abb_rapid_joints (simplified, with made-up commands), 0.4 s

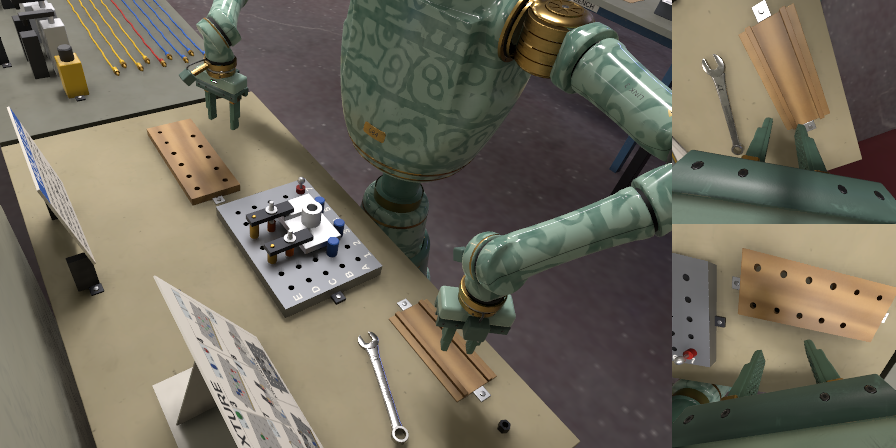R joints 17 67 -36 128 95 -108 -112, 304 -323 999, 1 0 -100, 26 -97 0, 56. L joints 89 75 -122 109 -122 68 -118, 341 407 961, -1 0 -100, -67 74 1, 32. Torso joints 472. Base. Camera 871 563 1681, -54 -47 -69, -72 68 10
T_ROB_R: MoveAbsJ [16.8,66.6,-35.5,128.1,94.6,-108.5,-111.9], v10, fine, tool0;
T_ROB_R: g_MoveTo 55.5;
T_ROB_L: MoveAbsJ [88.6,74.5,-121.7,109.3,-122.3,67.9,-117.8], v10, fine, tool0;
T_ROB_L: g_MoveTo 32.0;
Set_torso [472.0];
Set_base [0.0,0.0,0.0];

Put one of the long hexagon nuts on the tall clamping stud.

T_ROB_R: MoveAbsJ [16.8,66.5,-35.6,128.0,94.6,-108.6,-111.9], v10, fine, tool0;
T_ROB_L: MoveAbsJ [81.8,78.3,-120.7,91.9,-110.0,58.2,-130.3], v300, fine, tool0;
Set_base [0.0,0.1,0.0];
